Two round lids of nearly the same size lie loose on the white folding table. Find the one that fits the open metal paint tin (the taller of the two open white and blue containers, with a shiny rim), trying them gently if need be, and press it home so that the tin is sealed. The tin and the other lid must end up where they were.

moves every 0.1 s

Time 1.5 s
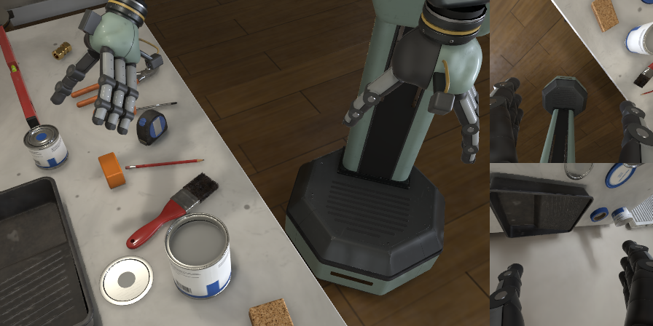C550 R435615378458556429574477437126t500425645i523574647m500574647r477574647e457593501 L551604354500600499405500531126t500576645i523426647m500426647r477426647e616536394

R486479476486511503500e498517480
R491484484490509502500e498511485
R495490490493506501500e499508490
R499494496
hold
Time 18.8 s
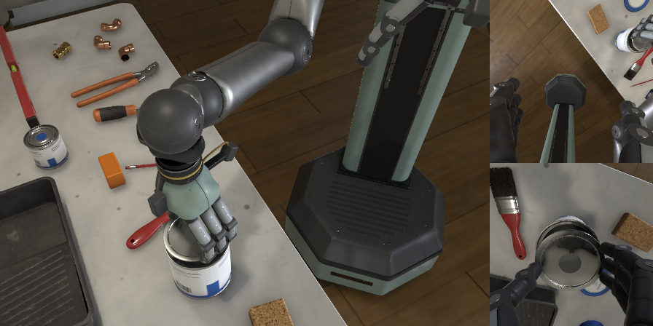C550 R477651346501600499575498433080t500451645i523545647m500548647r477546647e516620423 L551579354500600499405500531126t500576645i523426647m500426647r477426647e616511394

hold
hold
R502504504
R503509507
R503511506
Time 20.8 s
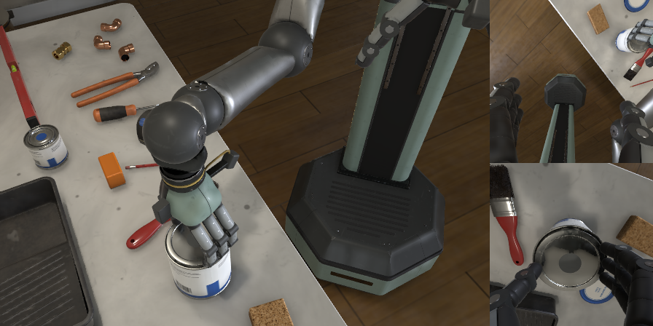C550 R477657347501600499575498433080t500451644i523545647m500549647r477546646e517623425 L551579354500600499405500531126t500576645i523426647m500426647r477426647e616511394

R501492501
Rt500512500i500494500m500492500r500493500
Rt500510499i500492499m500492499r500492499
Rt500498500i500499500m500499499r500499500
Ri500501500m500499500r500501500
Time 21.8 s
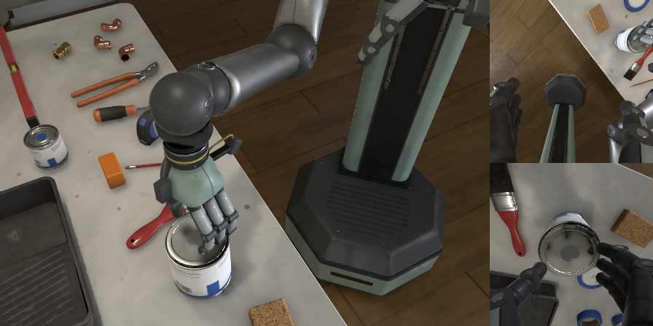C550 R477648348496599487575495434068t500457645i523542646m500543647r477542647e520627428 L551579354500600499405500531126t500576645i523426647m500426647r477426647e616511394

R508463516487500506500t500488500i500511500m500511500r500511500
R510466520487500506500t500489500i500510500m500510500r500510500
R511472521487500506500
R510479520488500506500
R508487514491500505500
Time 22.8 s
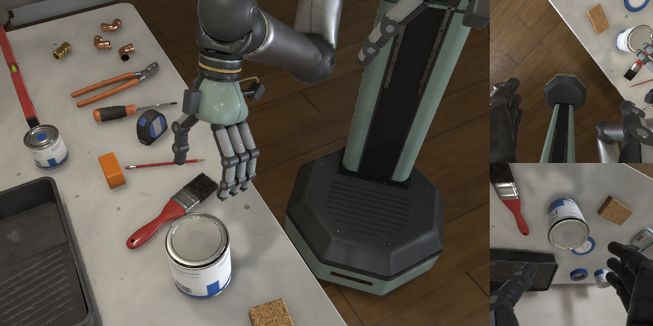C550 R483631359482590459576486437095t500443645i523555646m500555647r477555647e532638438 L551579354500600499405500531126t500576645i523426647m500426647r477426647e616511394

hold
R501499501
L502499501
hold
hold
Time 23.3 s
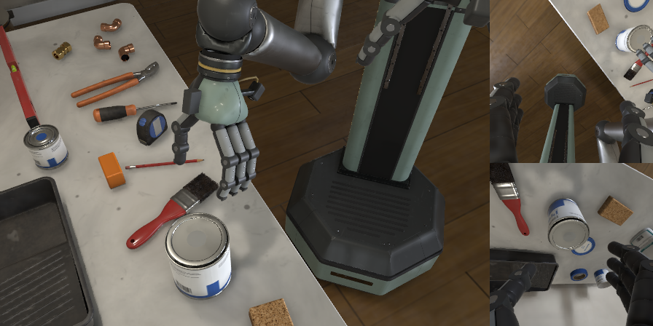C550 R483631359483590459576486437095t500443645i523555646m500555647r477555647e532638438 L552579354500600499405500531126t500576645i523426647m500426647r477426647e616511394

hold
hold
hold
hold
hold
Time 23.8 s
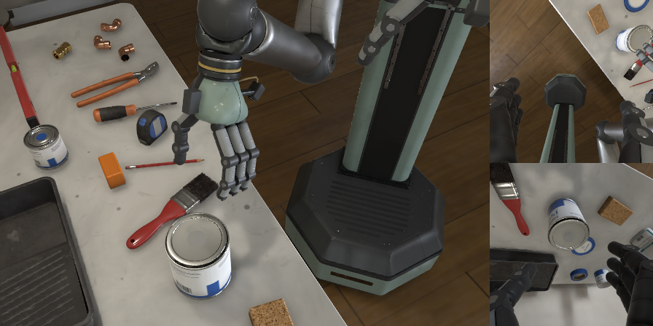C550 R483631359483590459576486437095t500443645i523555646m500555647r477555647e532638438 L552579354500600499405500531126t500576645i523426647m500426647r477426647e616511394

done
